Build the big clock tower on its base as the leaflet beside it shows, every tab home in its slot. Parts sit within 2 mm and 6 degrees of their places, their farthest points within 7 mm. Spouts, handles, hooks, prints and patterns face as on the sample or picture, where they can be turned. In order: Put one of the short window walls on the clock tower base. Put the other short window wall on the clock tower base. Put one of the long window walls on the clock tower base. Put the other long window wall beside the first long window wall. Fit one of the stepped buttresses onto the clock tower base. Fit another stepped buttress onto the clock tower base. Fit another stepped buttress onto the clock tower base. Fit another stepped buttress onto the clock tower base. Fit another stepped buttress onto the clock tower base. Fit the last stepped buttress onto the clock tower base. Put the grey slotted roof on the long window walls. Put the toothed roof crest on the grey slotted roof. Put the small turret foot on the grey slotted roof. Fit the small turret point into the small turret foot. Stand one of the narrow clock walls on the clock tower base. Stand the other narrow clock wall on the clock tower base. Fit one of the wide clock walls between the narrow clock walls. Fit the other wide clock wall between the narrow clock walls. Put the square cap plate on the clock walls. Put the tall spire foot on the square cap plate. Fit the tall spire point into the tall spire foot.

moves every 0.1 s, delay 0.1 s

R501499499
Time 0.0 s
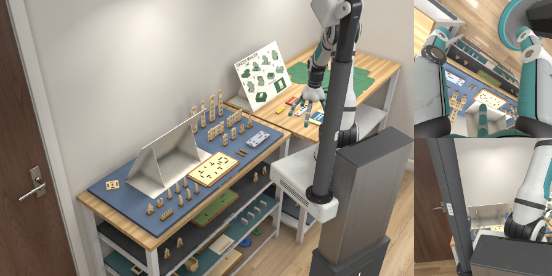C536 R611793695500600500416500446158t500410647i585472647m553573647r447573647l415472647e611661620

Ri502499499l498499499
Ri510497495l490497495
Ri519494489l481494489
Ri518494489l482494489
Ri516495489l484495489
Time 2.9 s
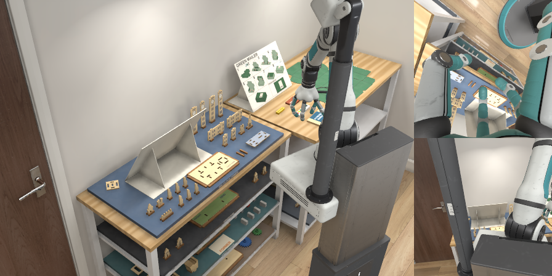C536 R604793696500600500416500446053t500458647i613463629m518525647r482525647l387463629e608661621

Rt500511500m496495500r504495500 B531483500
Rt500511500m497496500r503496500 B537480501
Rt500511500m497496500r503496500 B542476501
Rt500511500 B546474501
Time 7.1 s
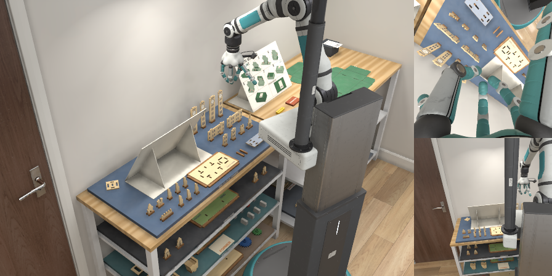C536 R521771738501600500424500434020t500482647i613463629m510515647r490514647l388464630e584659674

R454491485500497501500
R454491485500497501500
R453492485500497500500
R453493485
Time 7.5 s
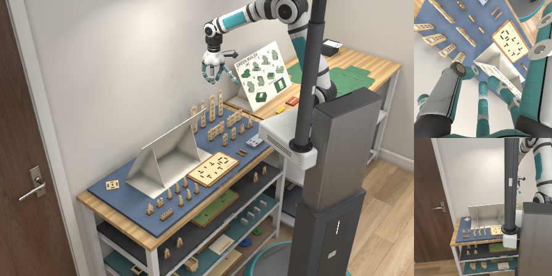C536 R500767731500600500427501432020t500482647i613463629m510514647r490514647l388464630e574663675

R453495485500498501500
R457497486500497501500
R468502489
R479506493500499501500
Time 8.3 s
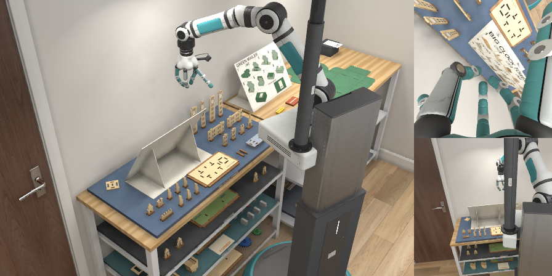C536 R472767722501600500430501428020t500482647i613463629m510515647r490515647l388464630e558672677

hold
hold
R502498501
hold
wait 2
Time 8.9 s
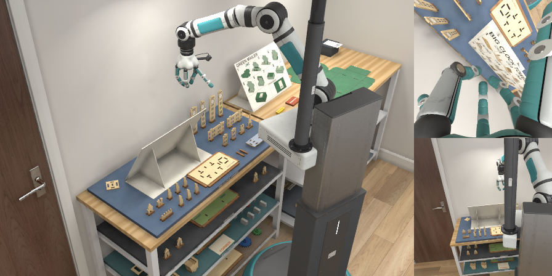C536 R472767723500600500430500428020t500482647i613463629m510515647r490515647l388464630e558672677

R506495500500504500500
R510492502500509500500
R516495504500513500500
R522501505500516500500
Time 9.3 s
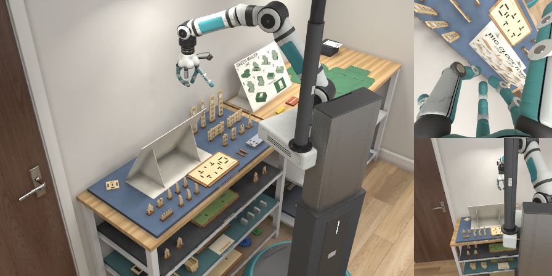C536 R474766723500600500426501433020t500482647i613463629m510515647r490515647l388464630e560671677

R524505506500517501500
R524507506500517501500
R523509505500517500500
R522510506500518499500
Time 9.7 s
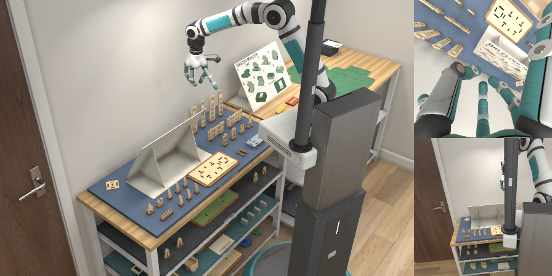C536 R484768726500600500411500454020t500482647i613463629m510515647r490515647l388464630e565667677

R522511506500518500500
R523510505500517500500
R523510506500517500500
R522511506500517500500
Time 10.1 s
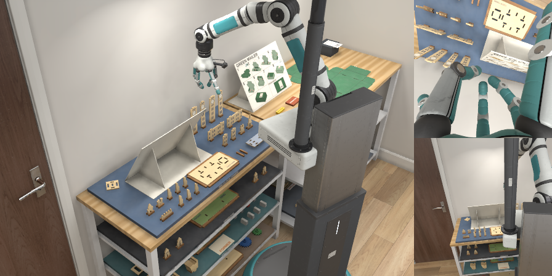C536 R493773729500600500402500480020t500482647i613463629m510515647r490515647l388464630e569665677

R521512505500518500500
R521512505500518500500
R521512505500517500500
R521513505500517500500
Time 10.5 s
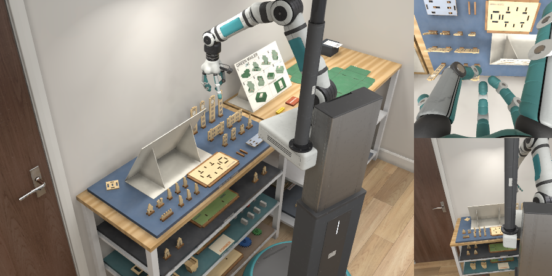C536 R502779732500600500400500507020t500482647i613463629m510515647r490515647l388464630e572664678

R520515505500517500500
R519516505500517500500
R518517504500518500500
R516518504500518500500
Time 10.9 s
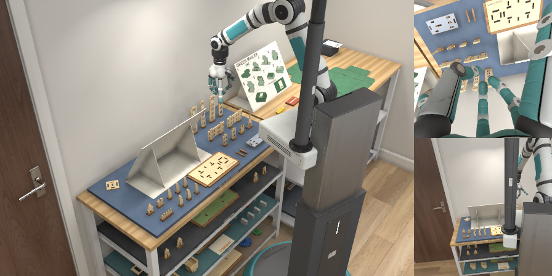C536 R510785734500600500406500533020t500482647i613463629m510515647r490515647l388464630e574664680

R514519503500517500500
R511519502501516500500
R507516501500513500500
R504512500500509500500
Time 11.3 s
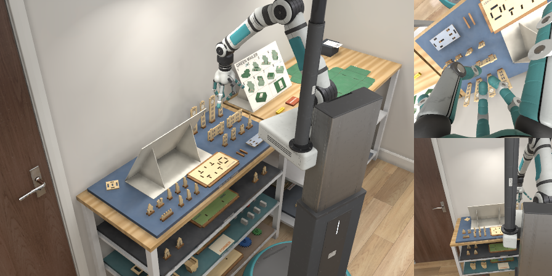C536 R516794736500600500418500557020t500482647i613463629m510515647r490515647l388464630e573666683

R502506500500505500500
hold
hold
hold
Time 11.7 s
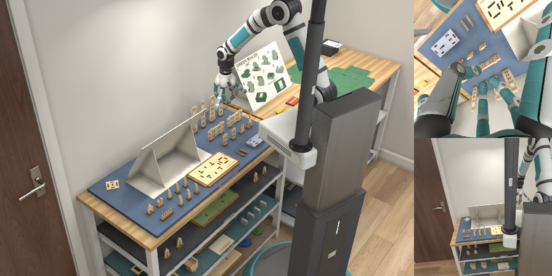C536 R516798736500600500424500564020t500482647i613463629m510515647r490515647l388464630e572667684

R502502500e500503500
R501507500e500509500
R501513499e500515500
R501518499e500519500
R502523500e499522501
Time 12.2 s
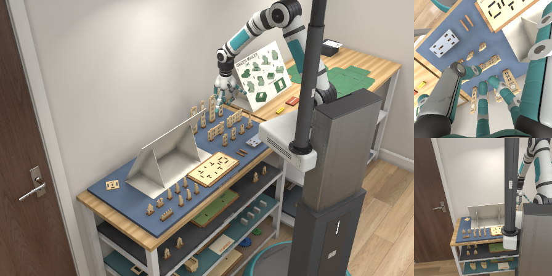C536 R516802736500600500423500564020t500482647i613463629m510515647r490515647l388464630e572671684

R502525500e498523502
R502522500e499521501
R501519500e500520500
R501519499e500520499
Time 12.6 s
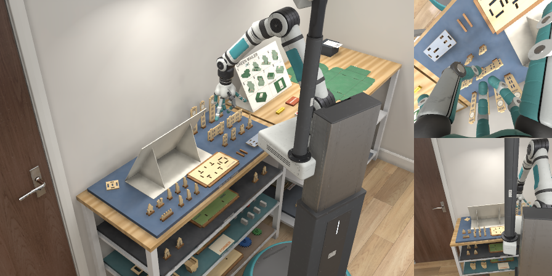C536 R516812736500600500423501564020t500482647i613463629m510515647r490515647l388464630e571680685

R501519499e500520500
R501519500e500520500
R502519500e500520500
R502519500e500520500
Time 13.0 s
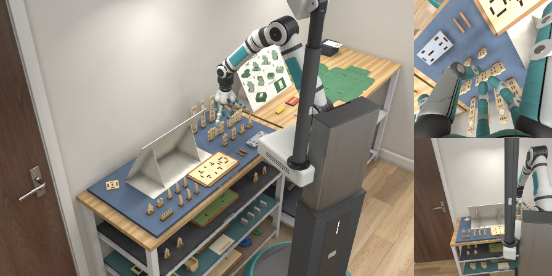C536 R516821736500600500423500564020t500482647i613463629m510515647r490515647l388464630e571690685

R501519500e500520500
R501519500e500520500
R501518499e500520499
R502519499e500520500
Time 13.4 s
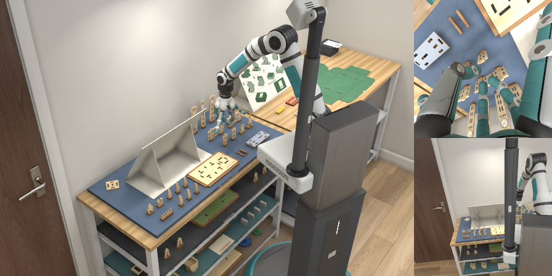C536 R516831736500600500423500564020t500482647i613463629m510515647r490515647l388464630e571699685

R502519500e500520500
R501517500e501520499
R501513500e503519497
R501508500e502512498
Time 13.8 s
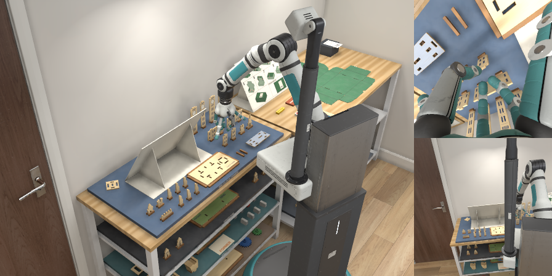C536 R516839736500600500423500564020t500482647i613463629m510515647r490515647l388464630e571708685

hold
hold
hold
hold
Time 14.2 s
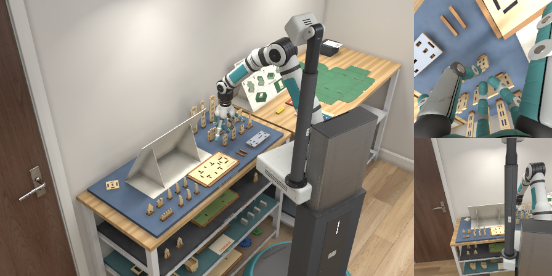C536 R516841736500600500423500564020t500482647i613463629m510515647r490515647l388464630e572711684

hold
R502509500
R502519501
R502521501501500500500
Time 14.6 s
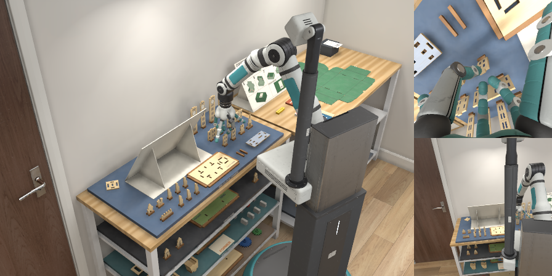C536 R516844736500600500423501564020t500482647i613463629m510515647r490515647l388464630e571711685

R502518500
R501511499
hold
R501499500
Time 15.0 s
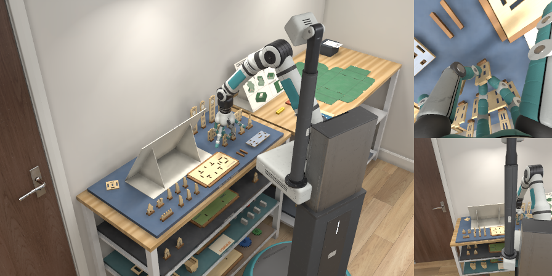C536 R516851736500600500423500564020t500482647i613463629m510515647r490515647l388464630e568714688

Rt500502500m499498500r501498500l499499499
Rt500505500m497496500r503496500
Rt500505500m497496500r503496500
Rt500505500m497495500r503495500l499500499
Rt500505500m497495500r503495500
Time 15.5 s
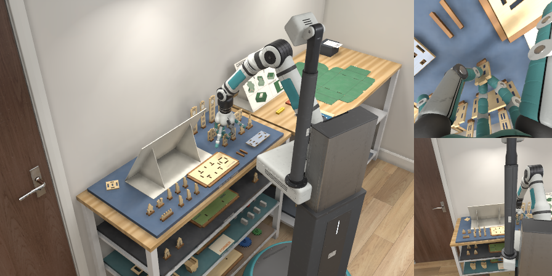C536 R516851736500600501423500564013t500486647i613463629m508512647r492512647l388463630e568714688

Rt500505500m497495500r503495500
Rt500501500m495494501r505494501
Rt500513492i499501501m492490492r508490492l500500499
Rt500525481i496502504m485481481r515481481l502501502
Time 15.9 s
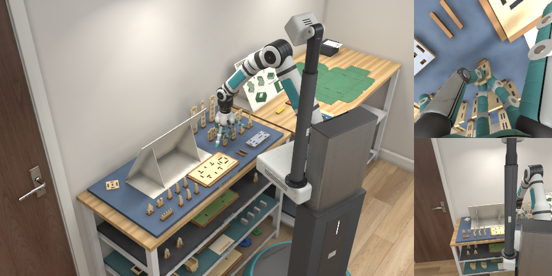C536 R516851736500600501423500564006t500489648i613463629m507508649r493508649l389464631e568714688

Rt500533471i493502506m481475472r519475472l505502504
Rt500531473m482476475r518476475l506502505
Ri494502505m482475475r518475475l506502505
Rt500530475i494502505l506502505
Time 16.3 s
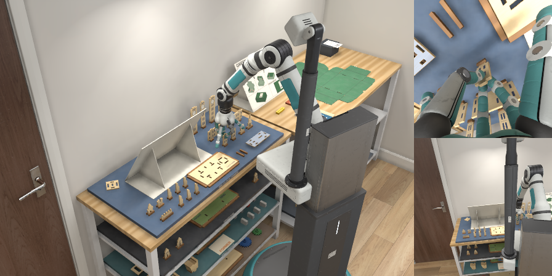C536 R516851736500600501423500564002t500492645i607465634m505508647r495508647l394466635e568714688

Ri494502505l504501503
hold
R502498500
R502491500
